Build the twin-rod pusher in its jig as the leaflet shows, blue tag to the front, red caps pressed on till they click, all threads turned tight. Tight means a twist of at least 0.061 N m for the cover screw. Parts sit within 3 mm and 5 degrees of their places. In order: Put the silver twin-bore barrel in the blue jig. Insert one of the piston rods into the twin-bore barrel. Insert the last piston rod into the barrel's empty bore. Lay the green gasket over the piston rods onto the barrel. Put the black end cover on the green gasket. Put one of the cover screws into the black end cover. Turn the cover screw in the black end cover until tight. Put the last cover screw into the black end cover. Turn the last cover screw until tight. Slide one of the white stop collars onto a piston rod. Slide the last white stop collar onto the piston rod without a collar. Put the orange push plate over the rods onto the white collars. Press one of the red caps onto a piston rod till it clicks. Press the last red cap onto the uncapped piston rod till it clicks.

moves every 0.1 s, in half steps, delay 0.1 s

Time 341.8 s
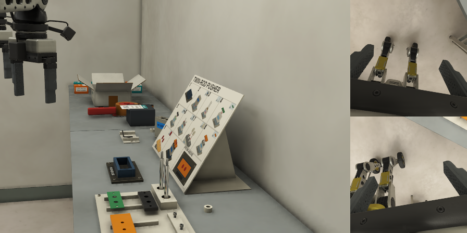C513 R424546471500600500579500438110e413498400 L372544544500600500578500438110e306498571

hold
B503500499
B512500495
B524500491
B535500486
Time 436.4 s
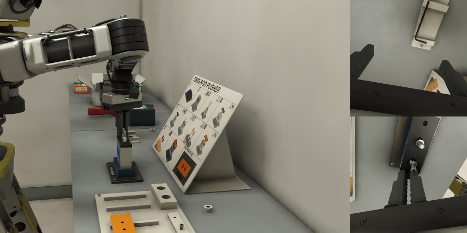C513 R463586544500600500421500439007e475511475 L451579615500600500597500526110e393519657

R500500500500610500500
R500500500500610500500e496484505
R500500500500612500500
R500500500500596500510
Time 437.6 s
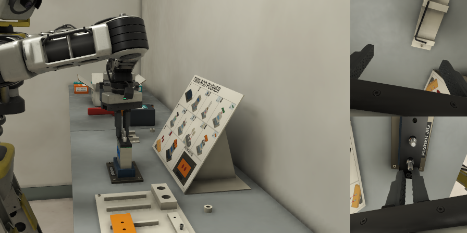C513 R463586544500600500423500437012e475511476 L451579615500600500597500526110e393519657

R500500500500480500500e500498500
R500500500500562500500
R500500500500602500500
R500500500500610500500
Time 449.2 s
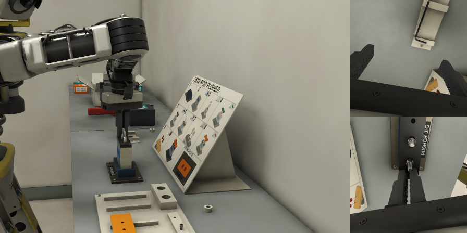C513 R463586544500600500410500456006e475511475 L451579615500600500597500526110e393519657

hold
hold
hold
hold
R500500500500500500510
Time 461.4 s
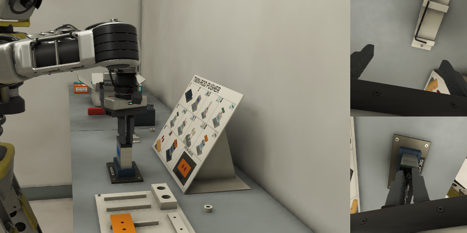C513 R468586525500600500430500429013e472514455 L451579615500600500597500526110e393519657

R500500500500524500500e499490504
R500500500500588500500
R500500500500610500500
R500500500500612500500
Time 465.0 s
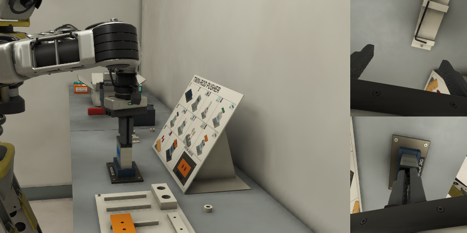C513 R468586525500600500415500447007e472514455 L451579615500600500597500526110e393519657

R500500500500612500500
R500500500500612500500
R500500500500610500500
R500500500500562500510
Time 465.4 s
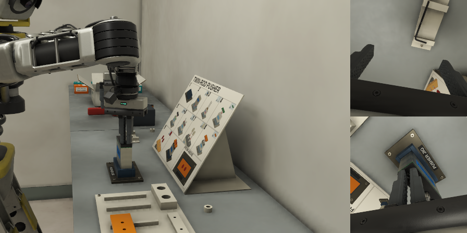C513 R468586525500600500404500527007e472513456 L451579615500600500597500526110e393519657

R500500500500474500506e500498500
R500500500500412500500
R500500500500392500500
R500500500500390500500e500502500
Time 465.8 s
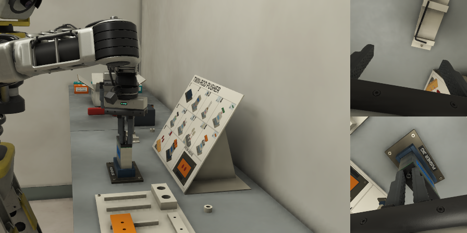C513 R468586525500600500400500503013e472513456 L451579615500600500597500526110e393519657

R500500500500388500500
R500500500500388500500
R500500500500390500500
R500500500500414500500
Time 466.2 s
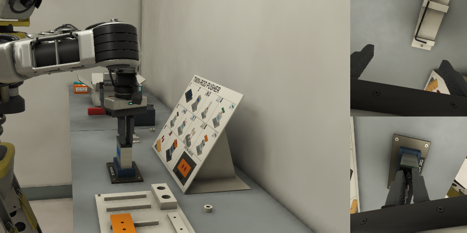C513 R468586525500600500430500429013e472514455 L451579615500600500597500526110e393519657

R500500500500458500500
hold
hold
R500500500500546500487e499490502
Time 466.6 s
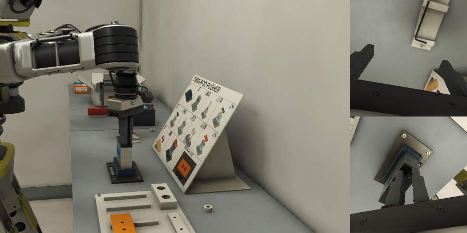C513 R468586525500600500453500412013e472515455 L451579615500600500597500526110e393519657

R500500500500590500500
R500500500500608500500
R500500500500610500500
R500500500500612500500e499490502
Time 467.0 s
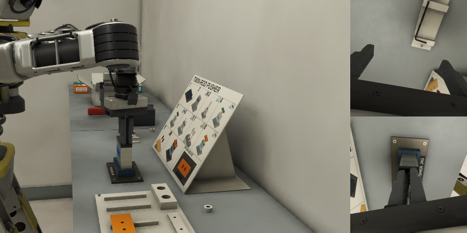C513 R468586525500600500410500456007e472514455 L451579615500600500597500526110e393519657

R500500500500612500500
R500500500500610500500
R500500500500596500510
R500500500500520500505
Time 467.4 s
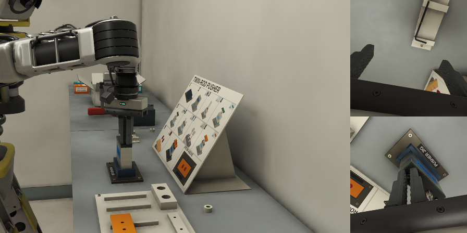C513 R468586525500600500406500535010e471513456 L451579615500600500597500526110e393519657

R500500500500438500500e500500500
R500500500500396500500
R500498500500390500500
R500500500500390500500e500502500
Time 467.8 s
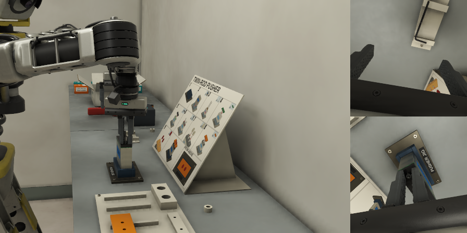C513 R468586525500600500400500493012e472513455 L451579615500600500597500526110e393519657

R500500500500388500500
R500500500500388500500
R500500500500404500488
R500500500500480500500
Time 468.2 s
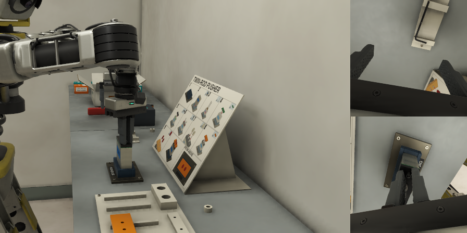C513 R468586525500600500437500423012e472514455 L451579615500600500597500526110e393519657

R500500500500562500500e499492504
R500500500500604500500
R500500500500612500500
R500500500500610500500
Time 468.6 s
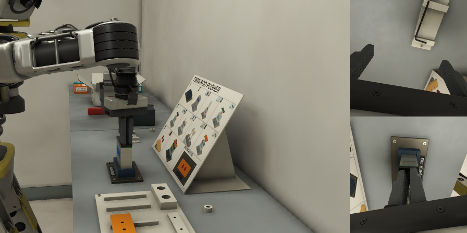C513 R468586525500600500410500457007e472514455 L451579615500600500597500526110e393519657

R500500500500610500500e499490502
R500500500500612500500
R500500500500596500510
R500500500500520500506
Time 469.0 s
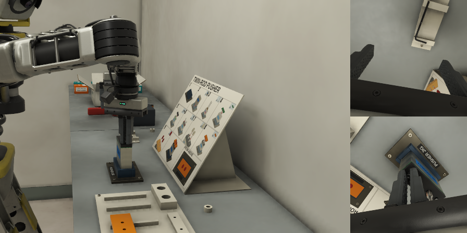C513 R468586525500600500406500535008e471512456 L451579615500600500597500526110e393519657

R500500500500438500500
R500500500500396500500e500502500
R500500500500388500500
R500500500500390500500
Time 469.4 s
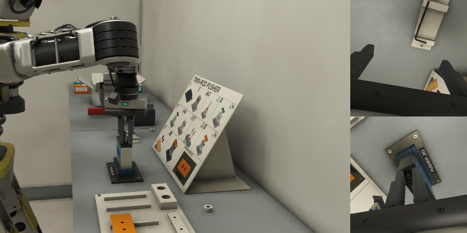C513 R468586525500600500400500493013e472513455 L451579615500600500597500526110e393519657

R500500500500390500500
R500500500500390500500e500502500
R500500500500404500487
R500500500500480500500
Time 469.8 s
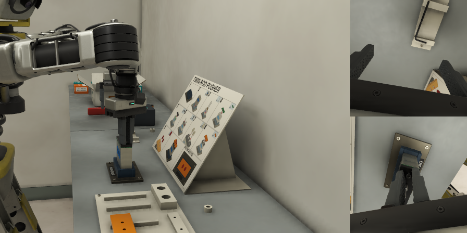C513 R468586525500600500436500423012e472514455 L451579615500600500597500526110e393519657

R500500500500562500500
R500500500500602500500e499490504
R500500500500610500500
R500500500500612500500
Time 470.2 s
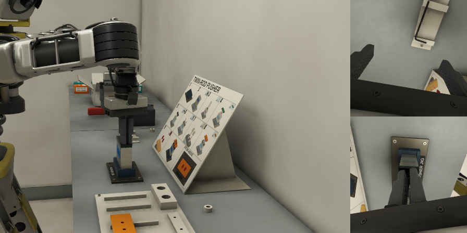C513 R468586525500600500410500456007e472514455 L451579615500600500597500526110e393519657

R500500500500612500500
R500500500500610500500
R500500500500594500510e499490502
R500500500500520500506
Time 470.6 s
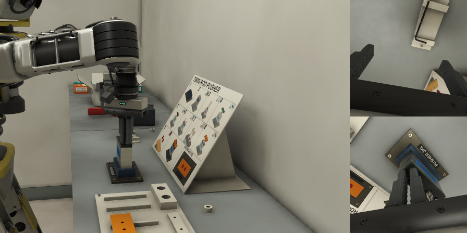C513 R468586525500600500406500535009e472513456 L451579615500600500597500526110e393519657

R500500500500438500500
R500500500500398500500
R500500500500390500500
R500500500500388500500e500502500
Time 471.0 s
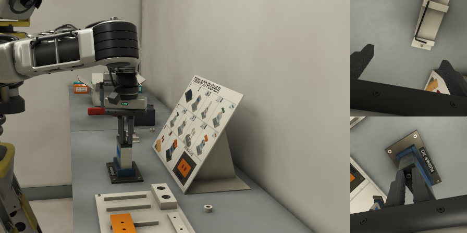C513 R468586525500600500400500493013e472513455 L451579615500600500597500526110e393519657

R500500500500388500500
R500500500500390500500
R500500500500404500487
R500500500500480500500e500498500
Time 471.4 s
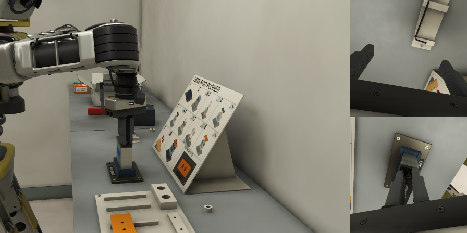C513 R468586525500600500436500423009e472514455 L451579615500600500597500526110e393519657

R500500500500562500500
R500500500500604500500
R500500500500612500500e499492502
R500500500500610500500
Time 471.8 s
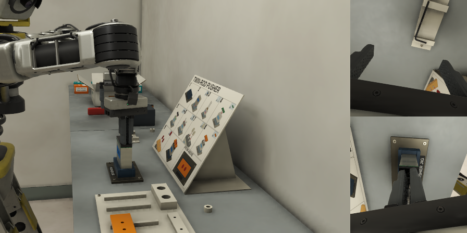C513 R468586525500600500410500457007e472514455 L451579615500600500597500526110e393519657

R500500500500610500500
R500498500500610500500
R500498500500596500510e499490502
R500498500500520500506
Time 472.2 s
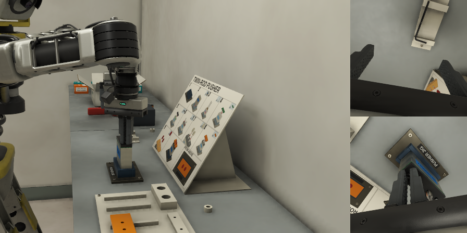C513 R468586525500600500406500535007e472513455 L451579615500600500597500526110e393519657

R500498500500438500500
R500502500500398500500
R500502500500390500500e501506498
R500500500500388500500
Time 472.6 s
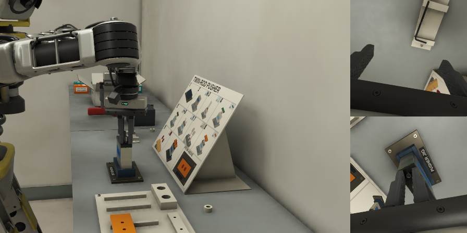C513 R468586525500600500400500493013e472513455 L451579615500600500597500526110e393519657

R500500500500388500500
R500500500500390500500e500502500
R500500500500404500487
R500500500500480500500
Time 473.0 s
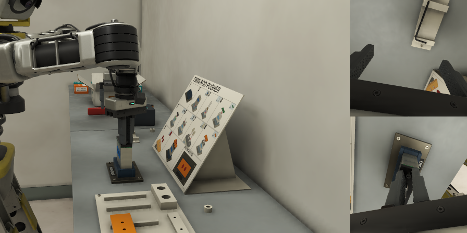C513 R468586525500600500436500423007e472514455 L451579615500600500597500526110e393519657

R500500500500562500500
R500500500500604500500e499492502
R500500500500610500500
R500500500500610500500
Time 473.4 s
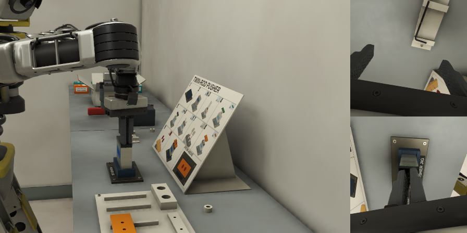C513 R468586525500600500410500456007e472514455 L451579615500600500597500526110e393519657

R500500500500612500500
R500500500500612500500e499490502
R500500500500596500510
R500500500500520500505
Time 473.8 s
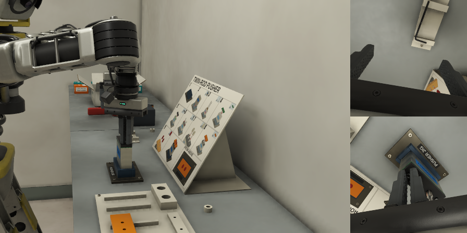C513 R468586525500600500406500535008e471513456 L451579615500600500597500526110e393519657

R500500500500438500500
R500500500500396500500
R500500500500388500500e500502500
R500500500500390500500
